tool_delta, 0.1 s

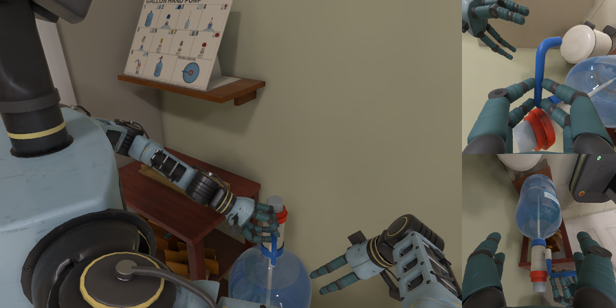R 247 558 483, -31 84 45, -83 0 -56, 112, tips 19 -66 131, 19 66 131, -19 66 131, -19 -66 131. L 102 538 589, 82 57 -9, -57 82 3, 5, tips 18 11 129, 19 -11 131, -19 -13 130, -19 9 130. Base. Camera 1453, -1 46 89, 100 1 0

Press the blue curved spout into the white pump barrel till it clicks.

R500500500 L500501494500500500495t500498499i500505498m500504498r500496498 B500500500
